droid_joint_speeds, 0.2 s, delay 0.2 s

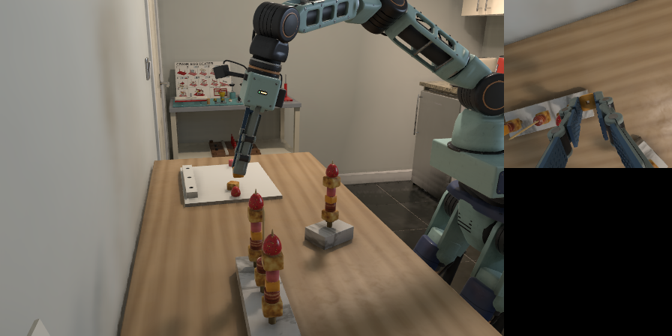R joints 8 52 51 63 -48 69 41, 692 175 244, 26 -1 -97, -3 -100 0, 21. Torso joints 405. Base. Camera 793 1010 504, -14 -94 -31, -99 15 -1

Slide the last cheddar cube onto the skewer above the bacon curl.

[-0.58, 0.20, -0.05, -0.50, -0.09, 0.26, 0.17, 0.87, 0.009, 0.000, 0.000, 0.00]
